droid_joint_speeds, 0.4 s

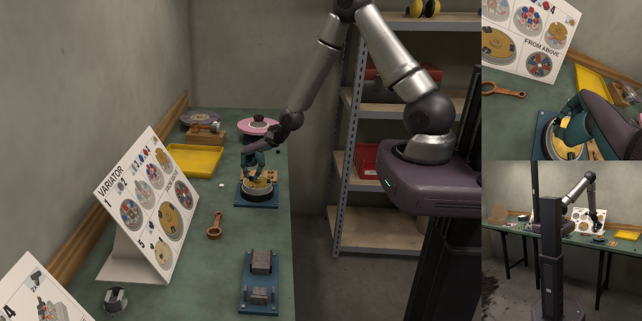R joints 42 46 17 115 -3 -16 -7, 504 -179 109, 4 11 -99, 93 -38 0, 5, tips 15 32 124, 16 59 126, 7 45 63, -10 42 56, -22 42 51. Torso joints 839. Base. Camera 443 925 709, 8 -89 -44, -100 -9 0

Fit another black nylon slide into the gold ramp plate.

[-0.03, 0.12, -0.05, -0.02, 0.07, -0.14, 0.03, 1.00, 0.000, 0.000, 0.000, 0.000, 0.000, 0.000, 0.000, 0.000, 0.000, 0.000, 0.000, 0.000, 0.000, 0.000, 0.000, 0.000, 0.000, 0.000, 0.000]
